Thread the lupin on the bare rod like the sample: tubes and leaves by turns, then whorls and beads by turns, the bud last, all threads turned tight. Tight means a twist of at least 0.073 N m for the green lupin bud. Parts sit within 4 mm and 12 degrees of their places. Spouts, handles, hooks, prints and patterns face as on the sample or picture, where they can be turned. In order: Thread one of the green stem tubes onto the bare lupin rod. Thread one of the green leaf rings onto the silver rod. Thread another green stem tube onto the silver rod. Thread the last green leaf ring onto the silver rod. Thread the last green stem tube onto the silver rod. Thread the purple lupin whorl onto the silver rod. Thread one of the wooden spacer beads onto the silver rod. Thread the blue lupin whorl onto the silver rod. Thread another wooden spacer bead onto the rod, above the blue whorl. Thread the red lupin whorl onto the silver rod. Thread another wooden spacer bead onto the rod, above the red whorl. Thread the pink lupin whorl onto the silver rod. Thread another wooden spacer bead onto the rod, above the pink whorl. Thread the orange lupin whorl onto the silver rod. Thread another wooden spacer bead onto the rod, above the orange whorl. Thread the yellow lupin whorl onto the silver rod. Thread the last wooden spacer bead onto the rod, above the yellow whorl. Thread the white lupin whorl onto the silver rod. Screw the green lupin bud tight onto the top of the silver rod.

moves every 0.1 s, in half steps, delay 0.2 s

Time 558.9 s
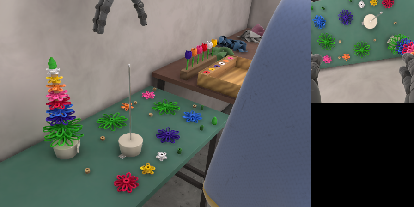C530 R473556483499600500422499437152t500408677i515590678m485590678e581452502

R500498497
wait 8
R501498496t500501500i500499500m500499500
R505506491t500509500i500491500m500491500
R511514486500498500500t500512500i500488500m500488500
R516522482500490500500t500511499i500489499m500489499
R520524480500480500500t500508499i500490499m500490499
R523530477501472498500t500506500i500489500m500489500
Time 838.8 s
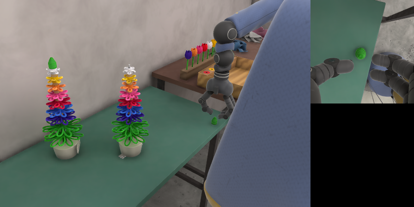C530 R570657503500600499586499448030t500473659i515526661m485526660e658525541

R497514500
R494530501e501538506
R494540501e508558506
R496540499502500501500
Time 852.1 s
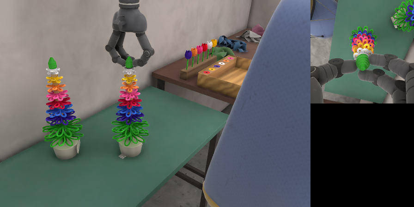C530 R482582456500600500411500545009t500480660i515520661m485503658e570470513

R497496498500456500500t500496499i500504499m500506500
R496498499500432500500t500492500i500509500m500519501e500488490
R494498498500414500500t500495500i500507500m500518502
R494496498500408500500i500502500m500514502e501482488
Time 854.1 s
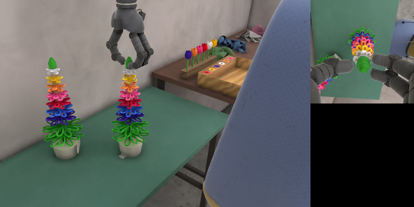C530 R480582454500600500586500448031t500473659i515526660m485526660e572450495

R501498498497402500500e504478478
R503498500500404500500
R502496497500402500500
R500498497500402500500e501482476
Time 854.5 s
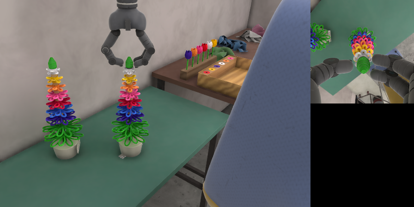C530 R480582454500600500598500520031t500473659i515526660m485526660e573445490

R500498500500402500500
R501498498500402500500e500480474
R500498497499404502500e501480473
R498498499497404500500
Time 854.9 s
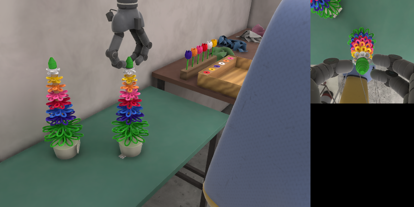C530 R481582454500600500558499581031t500473659i515526660m485526660e573440484

R500498500498402499500
R498498499500402500500e496480466
R500498497500412500500
R498496496500430500500
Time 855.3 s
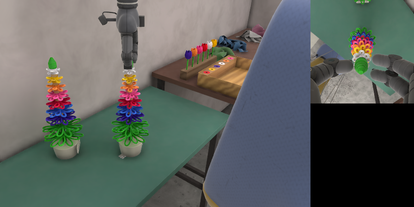C530 R480582454500600500488500599031t500473659i515526660m485526660e573435477

R500498497499454502500
R500498497499478502500
hold
R500498497
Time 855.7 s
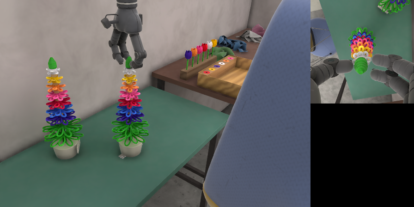C530 R480582454500600500439500579031t500473659i515526660m485526660e573432472

hold
R500496497501498498500t500505500i500495500m500495500
R501496496501492498500
R501496496500490500500i500495500m500495500
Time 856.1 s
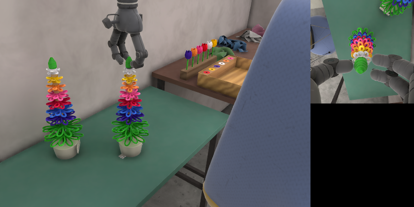C530 R480582454500600500436500577030t500473659i515526660m485526660e573432472

Rt500498500i500495500m500495500
R500498497i500495500m500495500
Ri500495500m500495500
Ri500495500m500495500
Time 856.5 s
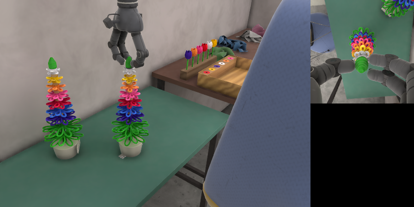C530 R481582454500600500433500574022t500475659i515520660m485519660e573432471

Ri500495500m500495500
R500498497500510500500i500495500m500495500
R500498497502532501500i500499500m500495500e498506509
R501498496502556501500t500504499i500499499m500499499
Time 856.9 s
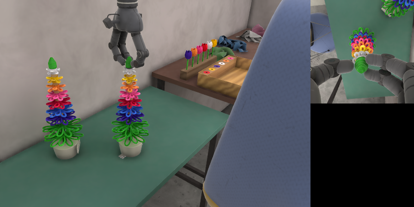C530 R480582454500600500434500575018t500474659i515514660m485514660e573432471

R501498496501580498500t500507498i500498498m500498498
R501498496501594498500t500509496i500496497m500496496e499522534
R501498496500598500500i500495497m500494496
R501498496502598501500t500508497i500493497m500493497e499522534
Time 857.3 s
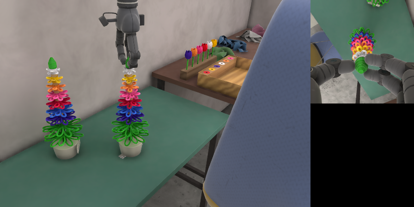C530 R480582454500600500476500597014t500477658i515513660m485513660e573434475

R500498497501598498500
R498498496501598498500e497522530
R498498496500598500500
R498500496502598501500e498526532
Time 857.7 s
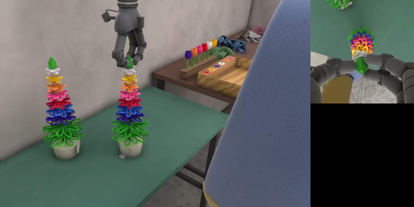C530 R481582454500600500549500587013t500478658i515513660m485513660e573438482

R498500496503598500500
R498500496501598498500e495526529
R497500498500598500500
R497500498500598500500e497526530
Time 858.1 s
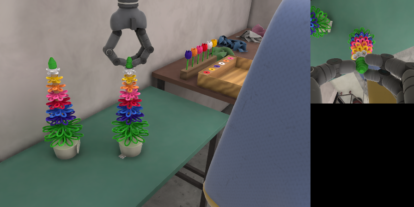C530 R481582454500600500595500531013t500478658i515514660m485513661e573443488

R497500498500598500500
R497500498501598498500
R497500498503598500500e494524524
R497500498503598500500
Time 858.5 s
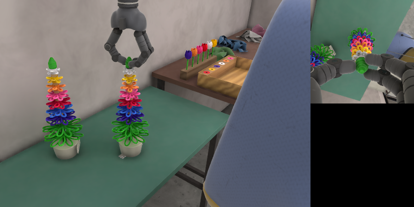C530 R481582454500600500591500458013t500478658i515514660m485513661e573448495

R498500499500598500500e496526525
R498500499500598500500
R498500499503598500500e496526522
R498500499503598500500
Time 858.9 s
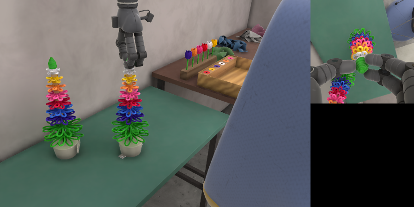C530 R481582454500600500538500408013t500478658i515514660m485514661e572453500

R498500499501598498500e496524522
R498500499500596500500
R498500499503596500500e495524519
R500500500503594500500
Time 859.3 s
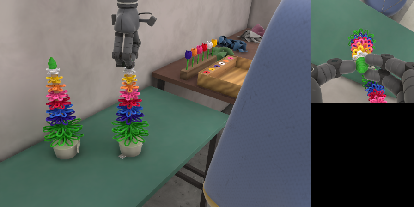C530 R481582454500600500466500406013t500478658i515514661m485514661e571459504

R500500497501594498500e495522516
R501500498501594498500
R501502498501594498500e495522516
R501500498501594498500
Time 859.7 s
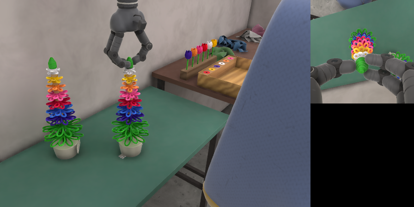C530 R480582454500600500412500452013t500478658i515514660m485514661e570463508

R501500498503584500500
R501502498502568501500e497518510
R501500498500544500500
R502500497500520500500
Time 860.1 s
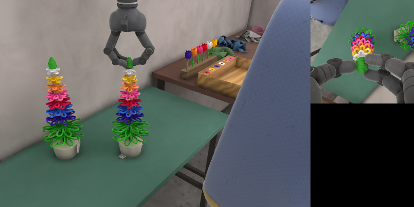C530 R480582454500600500401500516013t500478658i515514660m485513661e569468511

Ri500491495
hold
hold
R501500498500504497500t500503498i500496498m500496498
R501498498500510497500t500500501i500499500m500499500
